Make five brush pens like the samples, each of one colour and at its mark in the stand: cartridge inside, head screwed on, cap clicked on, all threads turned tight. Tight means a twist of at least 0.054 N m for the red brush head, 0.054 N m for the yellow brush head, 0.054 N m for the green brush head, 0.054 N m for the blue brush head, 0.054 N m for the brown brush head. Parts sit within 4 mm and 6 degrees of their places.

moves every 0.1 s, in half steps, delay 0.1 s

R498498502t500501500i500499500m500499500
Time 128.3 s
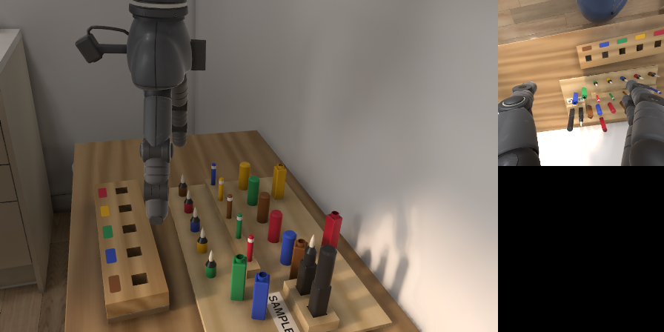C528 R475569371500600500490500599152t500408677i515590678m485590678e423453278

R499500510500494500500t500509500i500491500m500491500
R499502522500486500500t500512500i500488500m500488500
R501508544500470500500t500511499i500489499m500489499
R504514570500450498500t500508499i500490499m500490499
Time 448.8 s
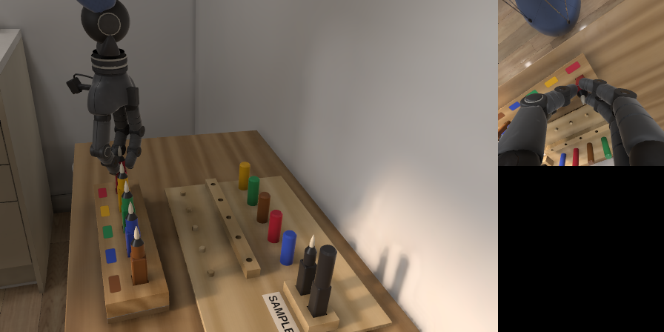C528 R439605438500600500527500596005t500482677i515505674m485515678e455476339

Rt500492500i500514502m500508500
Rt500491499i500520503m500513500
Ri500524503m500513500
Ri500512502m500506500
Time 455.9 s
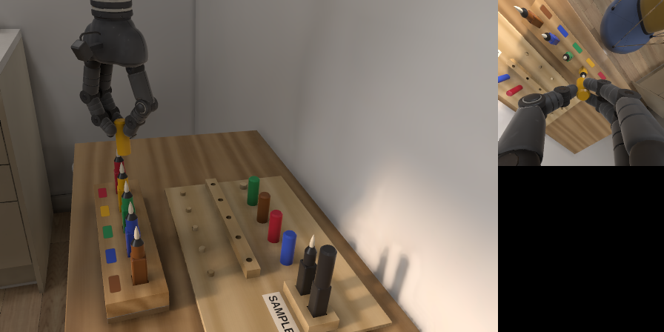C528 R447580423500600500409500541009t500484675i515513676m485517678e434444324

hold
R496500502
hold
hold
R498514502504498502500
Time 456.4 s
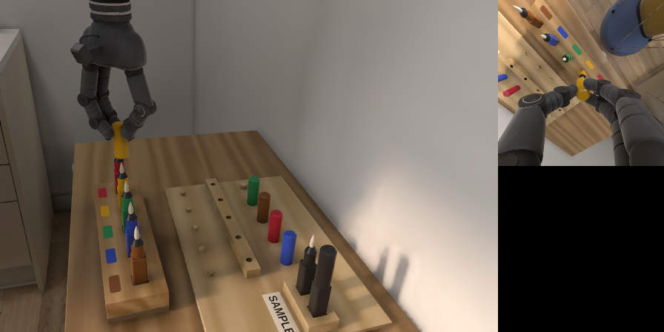C528 R446581422499600500409499541009t500484675i515513676m485517678e434444325

R496534500508498506500
R496548498
R500550500502500502500
R498548504502500500500e522530505
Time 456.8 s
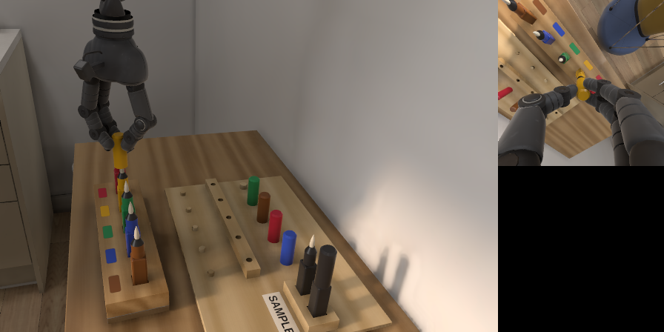C528 R446589422496600503408495540009t500484675i515513676m485517678e440452323

R496542504
R496534502
R498528500
R498524500
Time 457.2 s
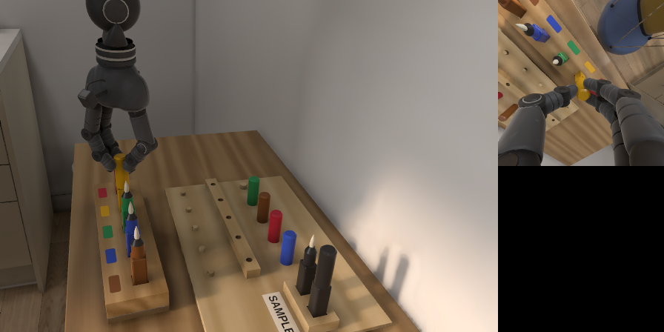C528 R446597423496600504408495540009t500484675i515513676m485517678e443456324

R498530500i500488496m500483494
R498528502
hold
hold
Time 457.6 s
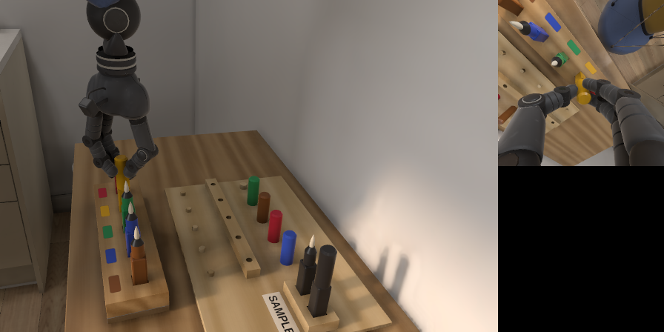C528 R446600423496600504408495540008t500484675i515511675m485518678e444458324

hold
R496500500
R498486500
R498480502e490486499
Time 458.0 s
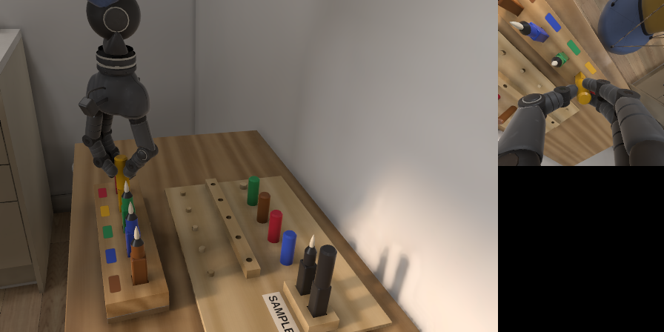C528 R446599422496600504408494540008t500484675i515511676m485518678e444458324

R498474502
R496482502t500514494i500493497m500485494
Rt500512495i500494498m500487495
Rt500514495m500486495
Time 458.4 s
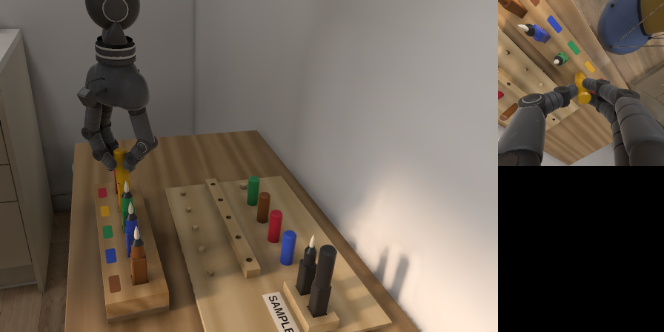C528 R446596422496600504408495540009t500483675i515511676m485518678e442455323

Rt500516494i500492497m500484494
R498496502t500518492i500490496m500482493
Rt500519491i500489495
hold
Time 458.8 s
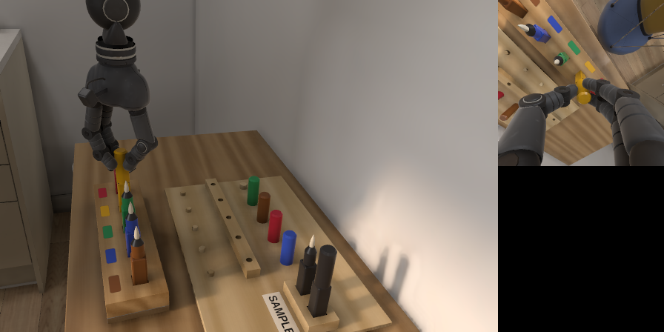C528 R446596422496600504408495540008t500484675i515511676m485518678e442455323

Rt500518492i500490496
hold
R498502502
R498510502
R498516502
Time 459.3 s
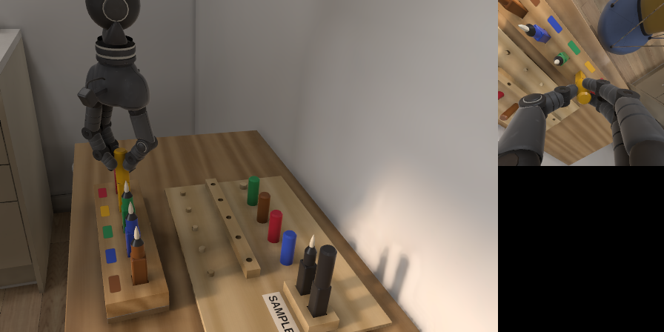C528 R446596422496600504408495540008t500484675i515511676m485518678e442456324

R498516502
R498512502
hold
R496502502
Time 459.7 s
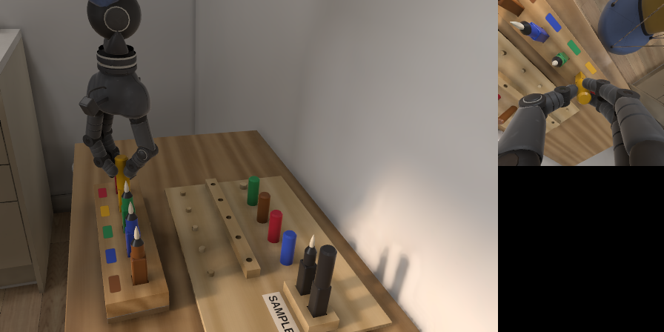C528 R446599422496600504408495540008t500484675i515511676m485518678e443457324

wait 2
Rt500510496i500494498m500490497
Rt500502500i500499500m500498500
Rt500499500i500501500m500501500
Rt500498500i500503500m500502500
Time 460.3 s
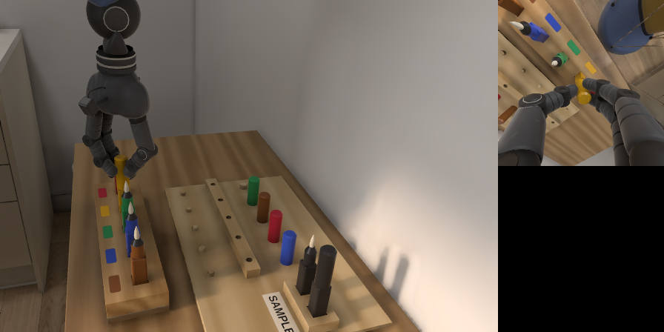C528 R446599422496600504408495540010t500483676i515512676m485519679e443457324

Rt500497500i500504500m500503500
Rt500494500i500509501m500506500
Rt500490500i500513501m500508499
Rt500493500i500510501m500505499
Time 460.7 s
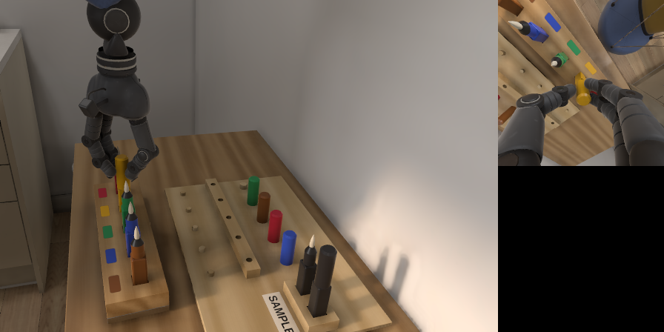C528 R446600422496600504408495540018t500479676i515516676m485522679e444458324

Ri500506501
hold
hold
hold
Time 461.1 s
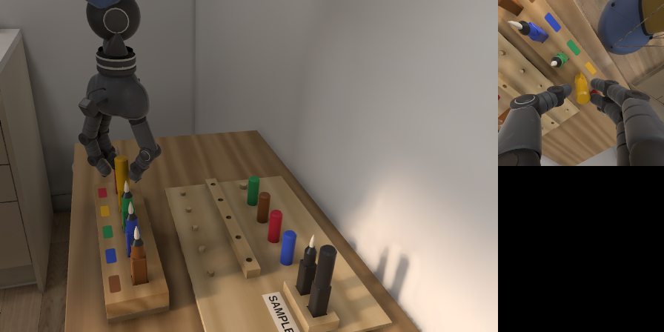C528 R446600422496600504408495540032t500472676i515526677m485527678e444458324

hold
hold
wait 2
R498492502
R498476502
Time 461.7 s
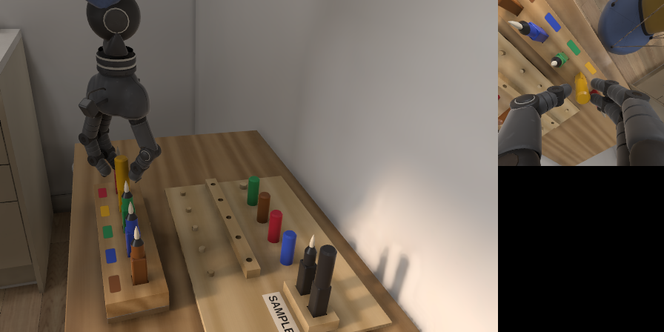C528 R446599422496600504408495540032t500472676i515526678m485527678e443457324

R500454502
R500424502e469458484
R515412509e464454492
R551430523498500500500e479472513
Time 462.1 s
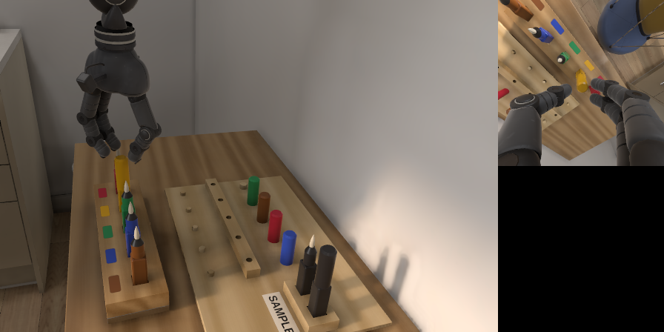C528 R447587423496600504408495540032t500472676i515526678m485527678e439452322

R582464535e500494538
R598494540496500498500
R600516540
R598530540498500496500
